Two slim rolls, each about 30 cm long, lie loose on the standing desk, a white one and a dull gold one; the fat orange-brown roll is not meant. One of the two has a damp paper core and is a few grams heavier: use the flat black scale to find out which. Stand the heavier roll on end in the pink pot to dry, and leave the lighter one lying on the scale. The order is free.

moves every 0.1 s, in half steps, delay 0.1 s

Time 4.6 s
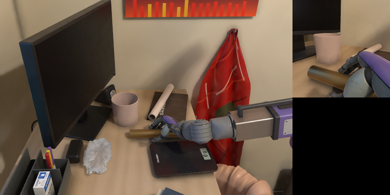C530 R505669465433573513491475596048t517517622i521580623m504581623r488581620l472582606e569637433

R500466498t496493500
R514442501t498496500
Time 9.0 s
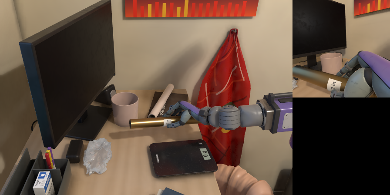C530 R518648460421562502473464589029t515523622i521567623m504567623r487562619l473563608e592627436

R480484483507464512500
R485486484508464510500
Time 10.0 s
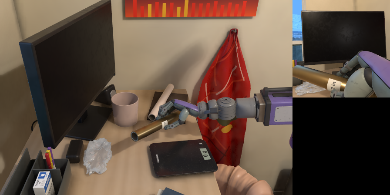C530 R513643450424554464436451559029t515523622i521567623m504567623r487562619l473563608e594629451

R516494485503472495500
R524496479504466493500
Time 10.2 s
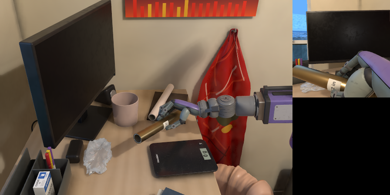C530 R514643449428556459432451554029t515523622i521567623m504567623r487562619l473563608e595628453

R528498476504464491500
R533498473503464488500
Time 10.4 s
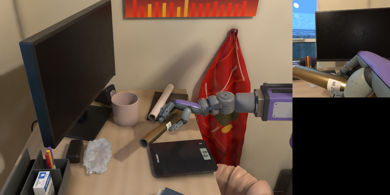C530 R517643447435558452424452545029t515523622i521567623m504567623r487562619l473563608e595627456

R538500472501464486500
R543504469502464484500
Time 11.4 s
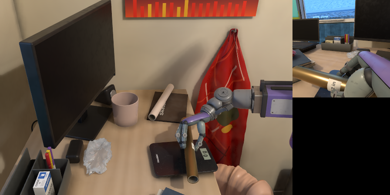C530 R535658431481570431403474500028t515523622i521567623m504567623r488562619l473563608e595629461

R504526501
R504516501
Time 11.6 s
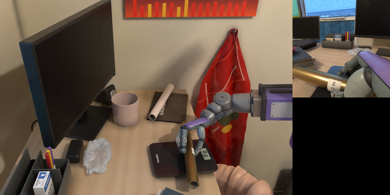C530 R535662431481570431403474499028t515523622i521567623m504567623r488562619l473563608e595632461

hold
hold
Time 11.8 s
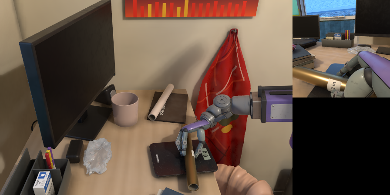C530 R535664431481570431403474499028t515523622i521567623m504567623r488562619l473563608e595634461

R502498500
hold
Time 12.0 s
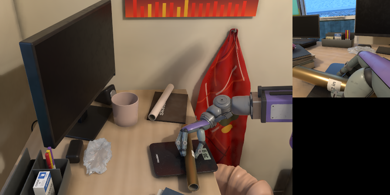C530 R535664431481570432403474499028t515523622i521567623m504567623r488562619l473563608e595634461

Rt500510498i500494499m500498499r500499500
Rt500501500i499500500m500501500r500499500
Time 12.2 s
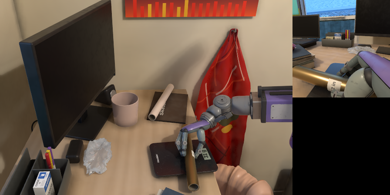C530 R535664431481571432403474499028t515523622i521567623m504567623r488562619l473563608e595634461

Rt500499500i500501500r500501500l500501500
Rm500501500
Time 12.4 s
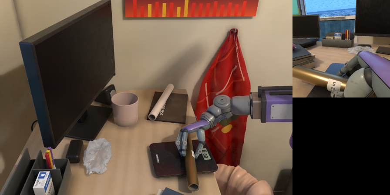C530 R535664431481571432403474499030t515523622i521567623m504567623r488562619l473563608e595634461

Rt500499500i500501500m500501500r500502500l500502500
Ri500501500m500501500l500502500
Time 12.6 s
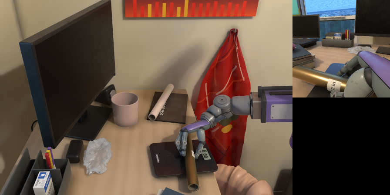C530 R535664431481571432403474499032t515521622i521568623m504568623r488563619l473564608e595634461

Rt500496500i500505500m500505500r500505500l500506500
Rt500493500i500510500m500509500r500510500l500510500
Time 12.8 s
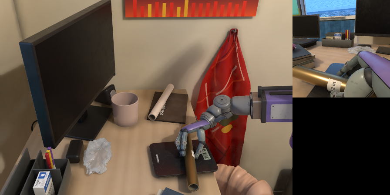C530 R535664431481571432403474499033t515521622i520569623m504569623r488564620l473565608e595634461

Rt500491500i500512500m500511500r500516500l499516499
Rt500493500i500510500m500510500r500515500l500514498
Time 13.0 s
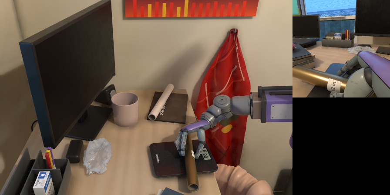C530 R535664431481571432403474499040t515518622i521573623m504573623r488568620l473570608e595634461

Rt500497500l500510498
hold
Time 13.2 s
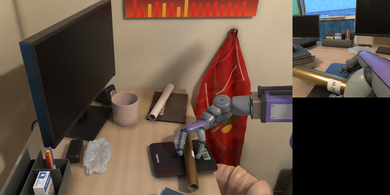C530 R535664431481571432403474499052t515513622i521581623m504580623r487579620l472580607e595634461

R501486502
R501466502i500499500
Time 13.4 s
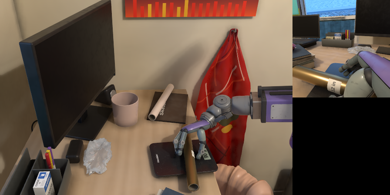C530 R535664431481571432403474499056t515512622i521583623m503582623r487583620l473584606e595634461

R500446516
R496436540
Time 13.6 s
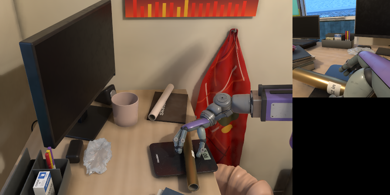C530 R535661431482571432403474499056t515512622i521583623m503583623r487583620l473584606e595631461

R492446568500502500500
R488470590500506500500
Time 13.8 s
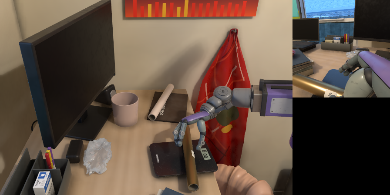C530 R535654435481571432403474499055t515512622i521582623m504583623r487583620l473584606e594626464

R487490602500508500500
R487498606500510500500
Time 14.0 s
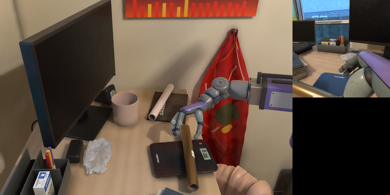C530 R533651444480571432403474501055t515512622i521582623m504583623r487583620l473584606e593623471

R487498604500512500500
R487498602500512500500
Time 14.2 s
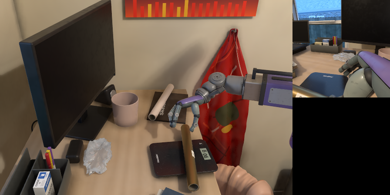C530 R531650456478571433403474505055t515512622i521582623m504583623r487583620l473584606e592623480

R489498604502512500500
R487498602502514500500
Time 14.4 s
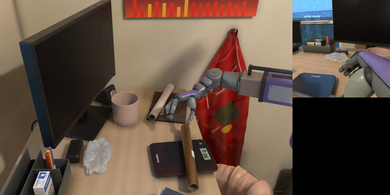C530 R530650467475571434404474509055t515512622i521582623m504583623r487583620l473584606e591623488

R487498604502514500500
R487500604502512500500
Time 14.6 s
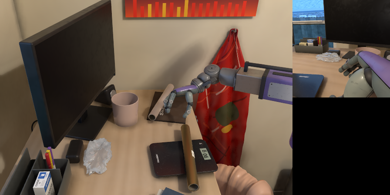C530 R528650478472571435404474513055t515512622i521582623m504583623r487583620l473584606e590623496

R487500602502512500500
R487500602502514499500
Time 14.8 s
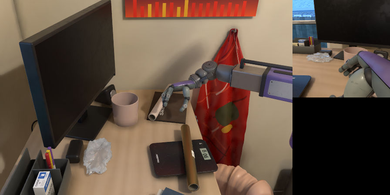C530 R526650490469571437405474517055t515512622i521582623m504583623r487583620l473584606e589623505

R487502602502512499500
R487506602502512500500
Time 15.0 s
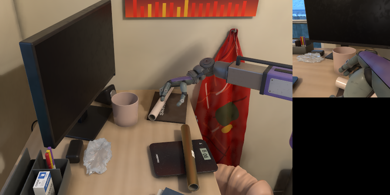C530 R524651501466572439406475522055t515512622i521582623m504583623r487583620l473584606e588623513

R488510598502510500500
R490510590502508500500
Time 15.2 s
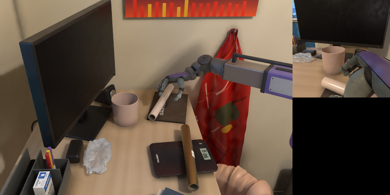C530 R523651512464572441407475525055t515512622i521582623m504583623r487583620l473584606e586623521

R490510576
R492508566
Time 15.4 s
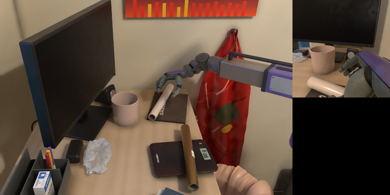C530 R521653522463572442407474528055t515512622i521582623m504583623r487583620l473584606e585624529

R495506546
hold
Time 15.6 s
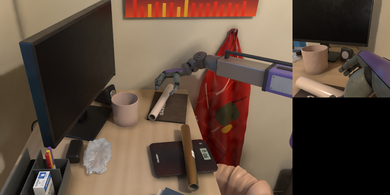C530 R520654530462572442408474528055t515512622i521582623m504583623r487583620l473584606e583625536

R502498500
hold
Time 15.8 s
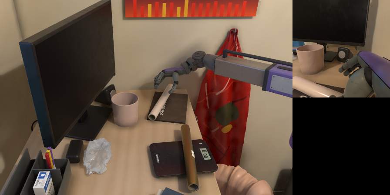C530 R520654532462572442408474528055t515512622i521582623m504583623r487583620l473584606e583626539

hold
hold
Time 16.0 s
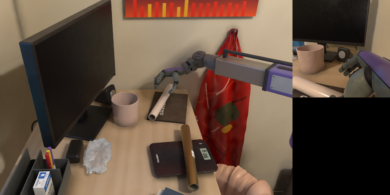C530 R520654532462572442408474529055t515512622i521582623m504583623r487583620l473584606e583626538

hold
R501498496
hold
